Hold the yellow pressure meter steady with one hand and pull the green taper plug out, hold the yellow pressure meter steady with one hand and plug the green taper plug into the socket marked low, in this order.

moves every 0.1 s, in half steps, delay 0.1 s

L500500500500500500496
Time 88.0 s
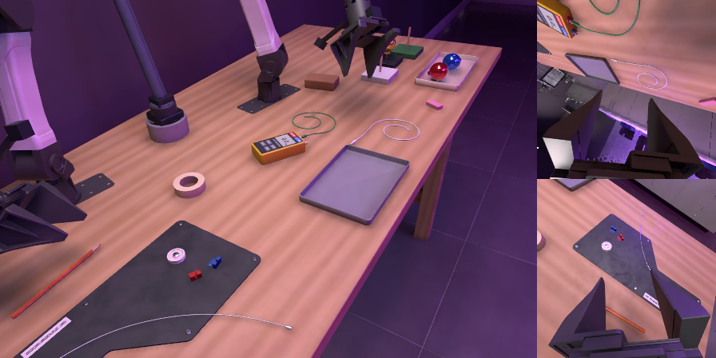C536 R425597356574566485511467406075 L548596477514572432582530548075

R506498509491488506500 L495500497502510498500
R517496526474470515500 L488502492506524497492
R534496543455446524500 L477502486507540493500
R553498562436424531500 L468502479509556490495
R567496574423408534500 L463498472508568488500
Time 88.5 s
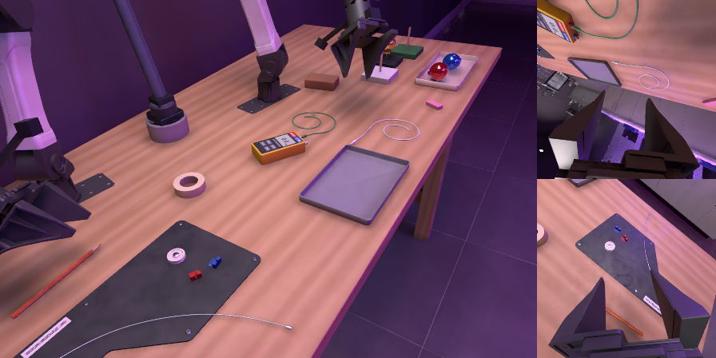C536 R429597360573568490526459413075 L546597476508573432587528541062

R574498579416400531500 L460496470506572485496
R576500578413398527500 L458496471504574485500
R578500576410398521500 L457498473502576486496
R580500574407398516500 L457498473502576486500
R585498573406398510500 L458498471500576486496
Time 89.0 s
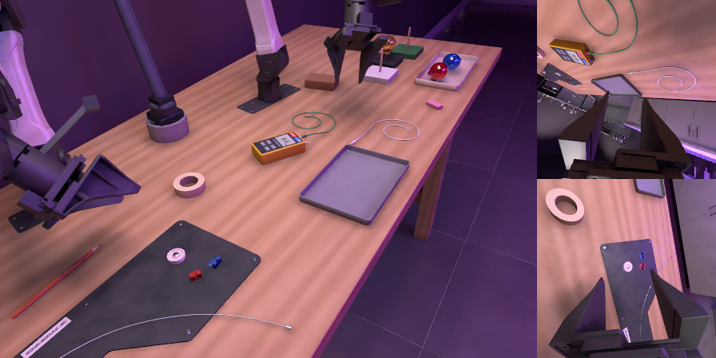C536 R442597378566575503571440463075 L540598471489576436598521508054

R589500572407398504500 L460500470498576486500
R593508571411398501500 L460502470496576487500
R595510571412398497500 L460504470494576487500
R600510572413398491500 L460506468492576487500
R606510575412396485500 L460506468490576490500
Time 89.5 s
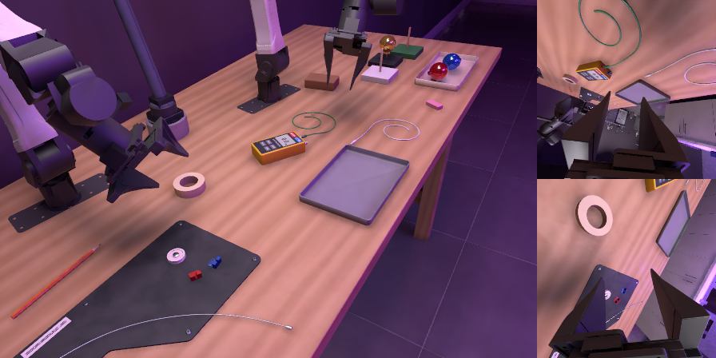C536 R456599396561579510572440534075 L533599467471577444594514471050

R611504578413396478500 L460508466488576490500
R616500586414394470500 L462510466486576490500
R621498591415394464500 L464514466485576493500
R624500596418394457500 L463518464483576493500
R627504602419394453500 L465522463481576493500
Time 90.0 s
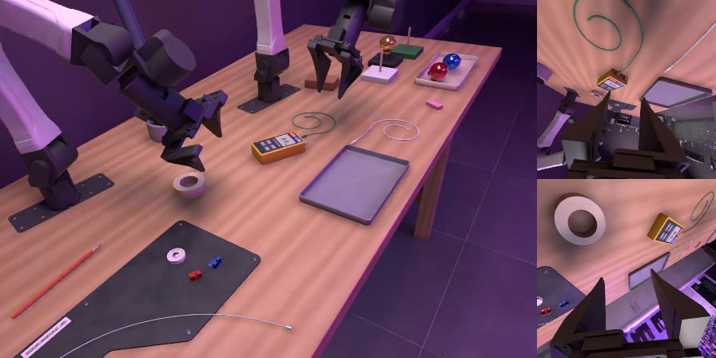C536 R471602414561577516529459586075 L527602462454577456577509437050

R632508607424396450500 L462528466481572497500
R633510611430402449500 L456538471482568501500
R626512608441414451500 L456544471484560501500
R613514600454430457500 L464546470484552501500
R593514583466448465500 L469544473486540502500
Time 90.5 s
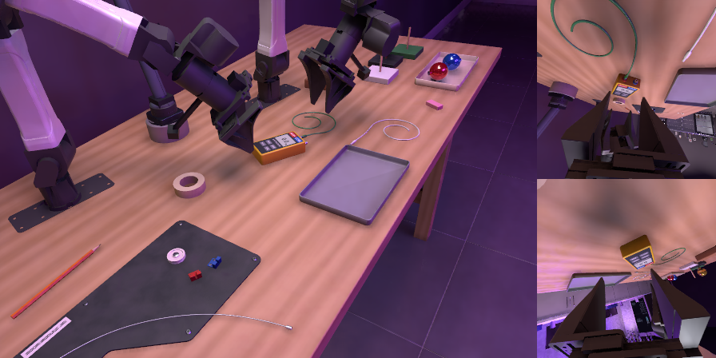C536 R487608434565572526474489596075 L521608458442575469551503414050

R572512565478464475500 L472540478490528504500
R556506545 L479534485
R541498527
L488516492
hold
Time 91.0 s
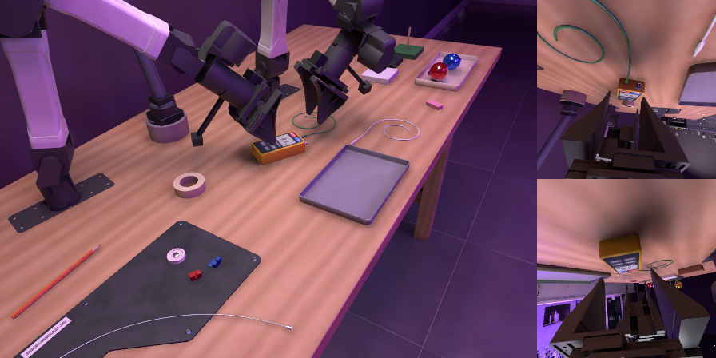C536 R493611442565570530459500591075 L518612456439574473541501409050

L491510495498504502493
R528494511503500493500 L490510491496500503500
R538500518509502494500 L492508487496496499493
R549508526513502494500 L489512482496494499500
R560516532515502491500 L482520481496492499493
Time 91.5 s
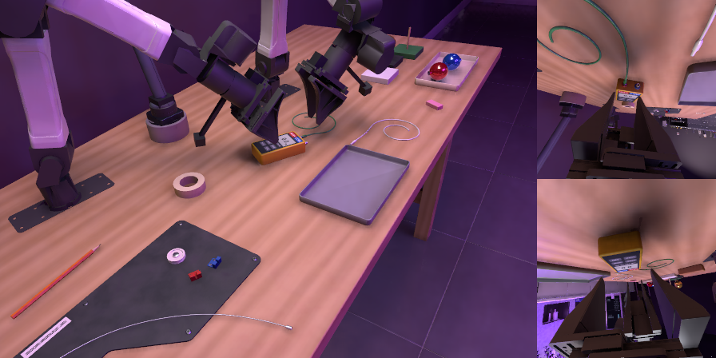C536 R495611442566569530459500591075 L518613455439574472541500409036

R554532533513502494500 L477530482498492500500
R541552527510500496500 L471542487500494502493
R526558522506500499500 L472548491503494504500
R515556516504500501494 L474548492501496504500
R506544513 L479544495501496504500
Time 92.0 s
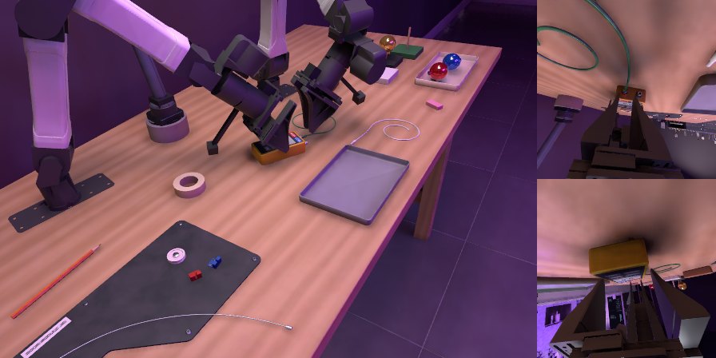C536 R500619445566568531460497592070 L514619454439575473543502410022

R500534510504498501500 L482538499503498506500
R495526509503498504500 L484532501
R493524509503498504500
hold
R493522507503498504483
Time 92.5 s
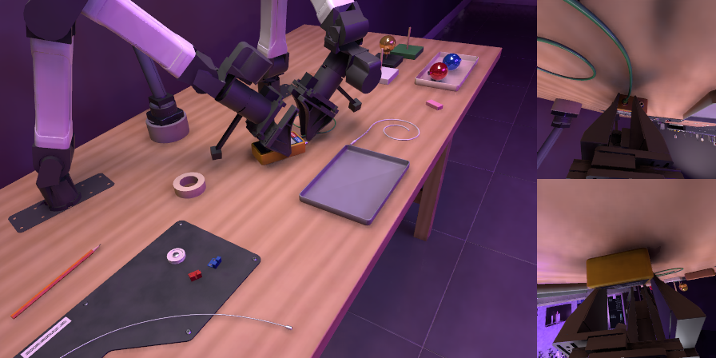C536 R501621445566568531460497592069 L513623454439575473543502410022

hold
hold
hold
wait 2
R468544491495500517490 L490504500503498504492
R446566479491502530500 L491500497502498502500
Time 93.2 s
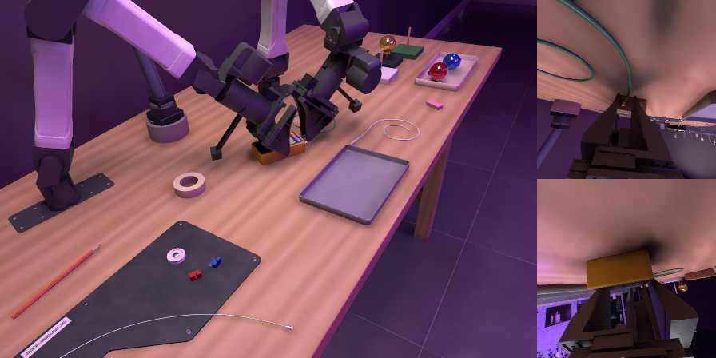C536 R501621445566568531460497592059 L513623454439575472543502410014

R441572476489502532500
L493500497
hold
hold
L497500496502500500486
hold
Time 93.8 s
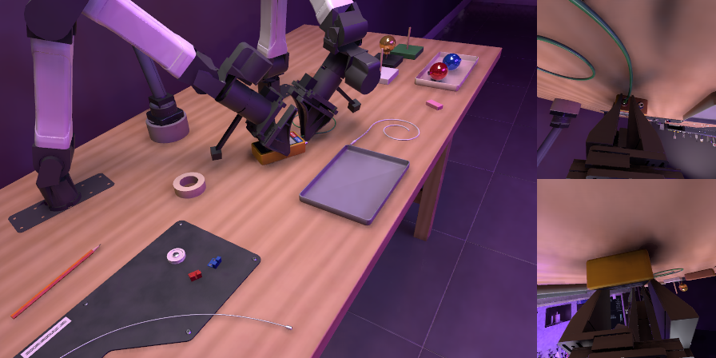C536 R501621444566568531461497592059 L513623454439575473544503410014

hold
L497500496
L497500496500500500500
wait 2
R423586475489502540500 L508500499501500496500
R405600470486502549500 L520500501501500492500
R386616463483502558500 L531502501502498487500
R369630458481502566500 L541502503501498482500
R350642451478502575500 L549504504502498477500
R330652446475502581500 L558504504503498473500
R311662441473502590500 L566502505503498469500
R292672434470502598500 L572502506504498467500
R271682430468502607500 L576502507504498465500
R251690423465502614500 L580504507504496463500
R230696418462502622500 L585502508505496461500
R211704412459502631500 L587502508
R194704406459502639500 L589502509505496459500
R172708400456502646500 L593500508505496457500
R151712395453502654500 L595500508
R134714390451502663500 L597500508504496455500
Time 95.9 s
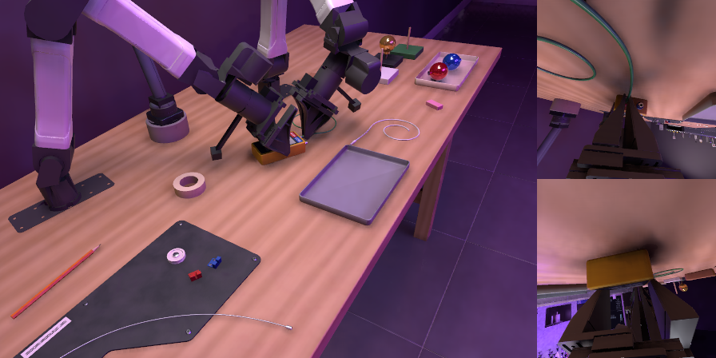C536 R499623444564571530460497592059 L515623455441576473545502411005

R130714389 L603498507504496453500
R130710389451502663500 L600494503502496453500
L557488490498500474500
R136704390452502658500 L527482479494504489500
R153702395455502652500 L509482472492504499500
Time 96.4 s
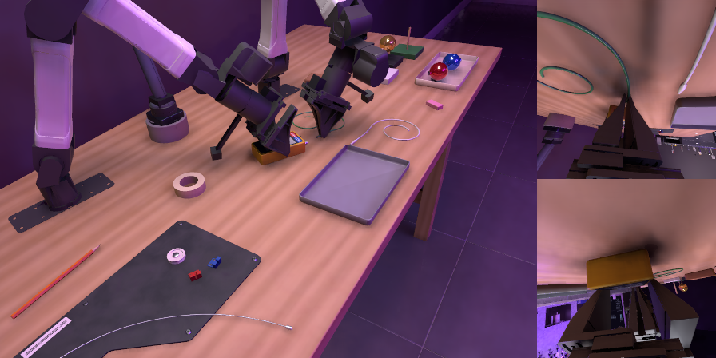C536 R499625444563572530460497592059 L525624456454585474546498411005

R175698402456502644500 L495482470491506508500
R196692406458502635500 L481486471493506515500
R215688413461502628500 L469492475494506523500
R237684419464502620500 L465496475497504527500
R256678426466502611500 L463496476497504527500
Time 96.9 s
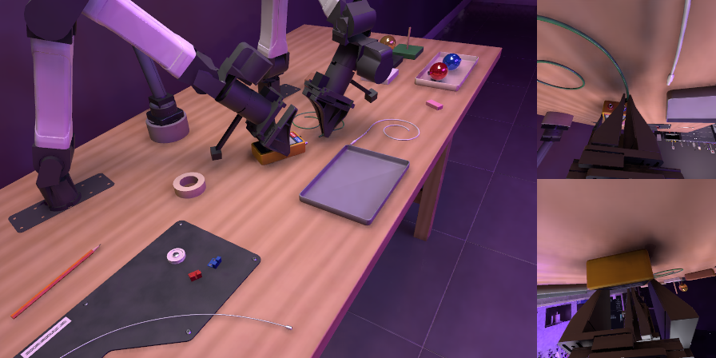C536 R499623444564571530460497592059 L524622453450582472545497411006

R277670431469502603500 L465494474496504525500
R298662437472502596500 L467494471496504523500
R316652442474502588500 L471496474495506521500
R335640449477502579500 L478498477
R352634454478502571500 L482500481
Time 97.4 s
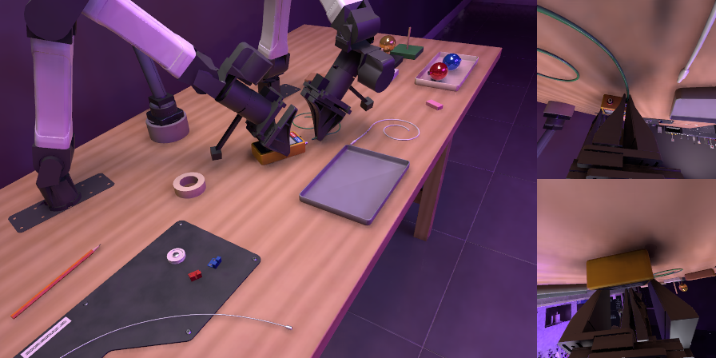C536 R500622444565570530461497592059 L520622450442577473544502410005

R372624461481502564500 L487500484498504511500
R391610466483502556500
R408596471486502547500
R427582476488502539500
R440572480491502532500
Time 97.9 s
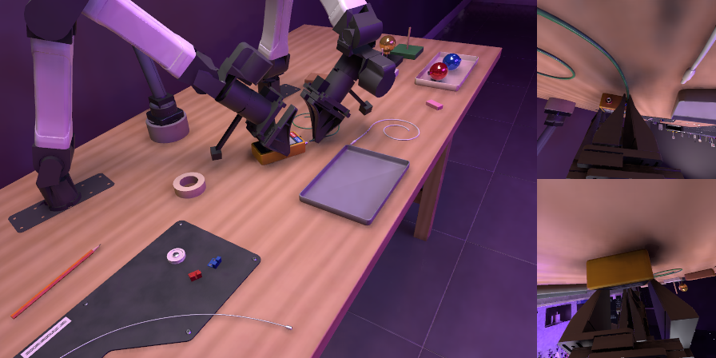C536 R501622444566569531461497592059 L519622449439575473544503410005

R442570480491502530500
R442572480
R440572480
hold
L496498490498504502500
L499500492495510497500
L499502494495516493500
L497502494494518491500
L497502494
L493502495497514492500
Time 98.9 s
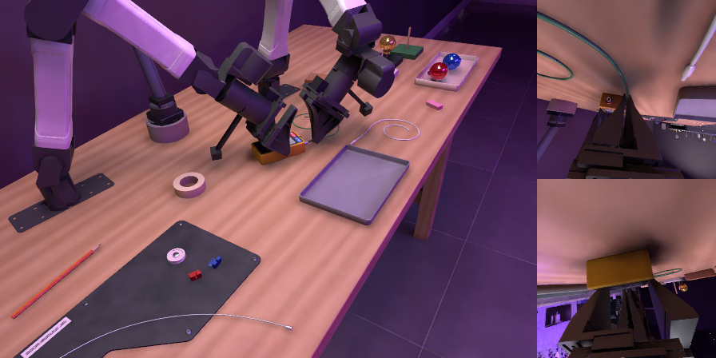C536 R501621444566568531461497592059 L518622449439575474540501408005

L491500495499514494500
hold
hold
hold
R427586476488502539500 L479496495501496508500
R416598474487502543500 L462492492501486518500
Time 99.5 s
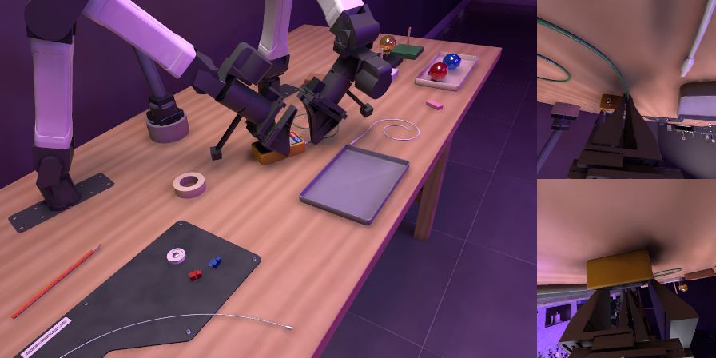C536 R501621444566568531461497592059 L517623448440576476537500407005

R417602476 L437484488501484532500
R421606477 L410476485498486545500
R424610481489500540500 L387466481495490556500
R428612482488500539500 L364454479491494566500
R433614485488500537500 L344442478489494579500
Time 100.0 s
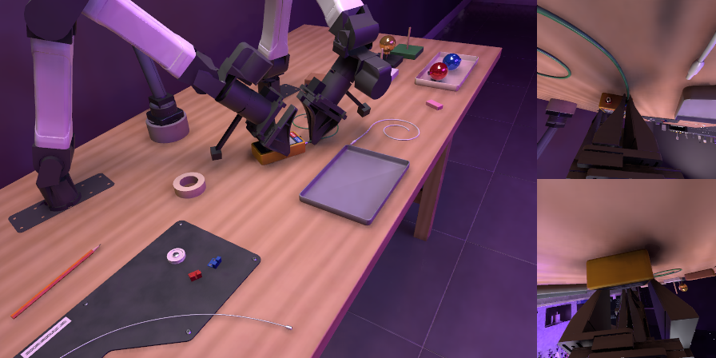C536 R501622445566569531460497592059 L516623448438574474542503409005

R437616486490500536500 L328432477487496588500
R439616486 L324428477487496589500
R439616486490500534500 L330426480489496587500
R438616484 L338430481490496583500
R436614483490500536500 L349436481491496577500
R434612481488500537500 L369446484491498564500
R429608478488500539500 L392458486493498552500
R425606474487502541500 L417468490495498539500
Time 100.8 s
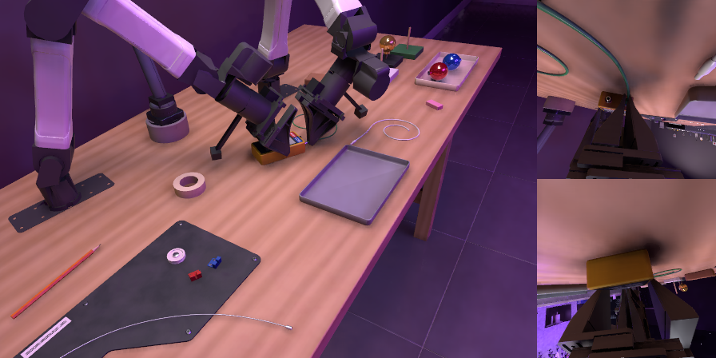C536 R501622444566569531461497592059 L515623448438573473543503410005

R420604473 L442480494496500525500
R420598471 L469488497498500513500
R420594471 L496496501500498500500
R424588472488502539500 L523502504502498486500
R429582476488502537500 L542506507504498477500
R433578479490502534500 L531506505503498481500
R440572480491502532500 L515502504502500489500
L509502503501500492500
hold
R440572480
hold
R444566481491502530500 L509500503501500492525
R470538489495500517500 L504500501501500496500
R493510497499500504516 L500500500500500500500
R498502500500500500500
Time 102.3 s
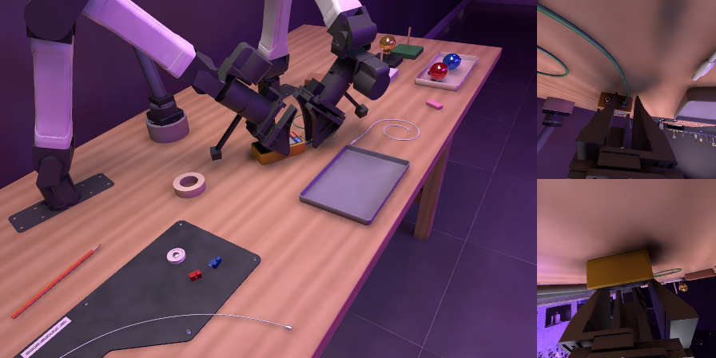C536 R501621444566568531461497592059 L516623448439575473543503410030

R500502500
hold
R502496500 L500494500
R498476498 L504476499
R491452495 L511452502
R478422488 L524422508
R462392480 L540396511498500500500
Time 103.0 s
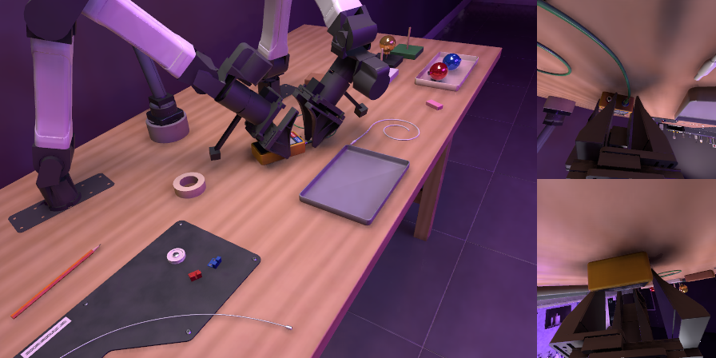C536 R499621444565570530461496592075 L516621448438574474544505410030

R451372476 L556384521
R442374471 L563384534
R440398470 L554398542
R440428470 L542420542502504502500
R449460476 L523446537
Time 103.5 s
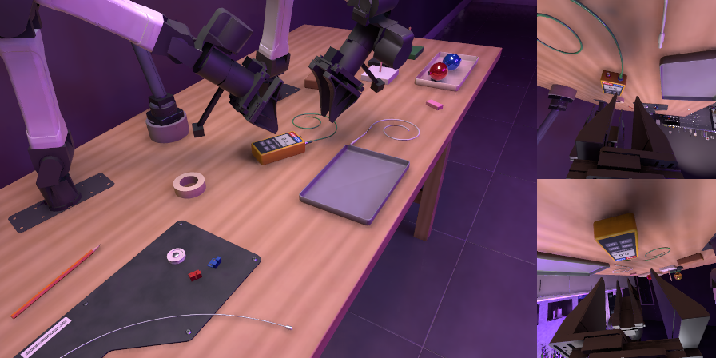C536 R493601441569566531461497592075 L527605450440574469546501411030

L509468527
hold
hold
hold
hold
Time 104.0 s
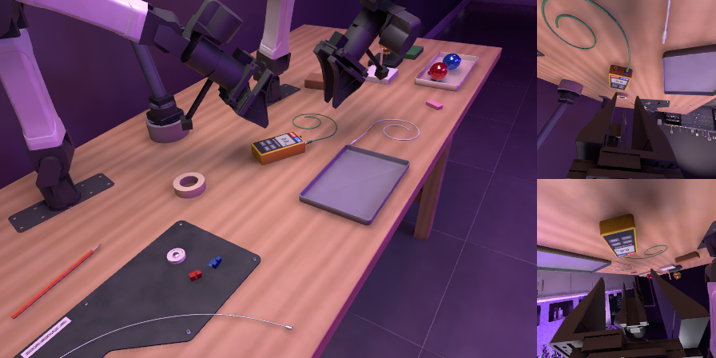C536 R490600439567568530462497592075 L527601453438573472545503411030

hold
R489496496 L509496503
hold
hold
hold
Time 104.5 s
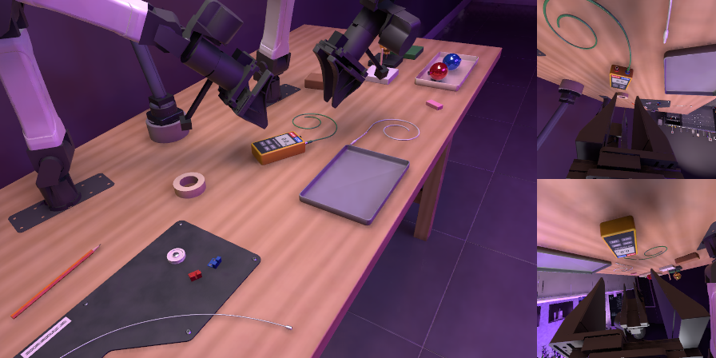C536 R489600439567568530462497592075 L527601453438573472545503411030

hold
hold
hold
hold
hold
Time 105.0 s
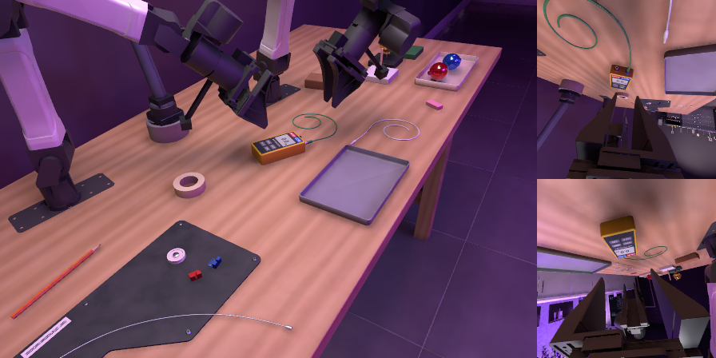C536 R489600439567568530462497592075 L527601453438573472545503411030

done
